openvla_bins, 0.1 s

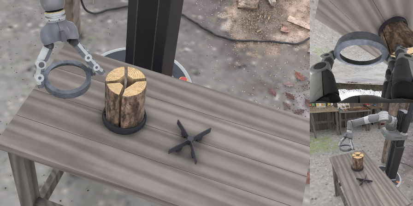R -274 -87 1561, 12 92 37, 91 -25 32, 140, tips 0 -84 176, 30 100 175, 0 79 179, -30 102 174. Camera 1369, 8 -65 -75

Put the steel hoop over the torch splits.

148 119 128 129 123 122 208 128 128 128 128 128 128 128 128 128 128 128 128
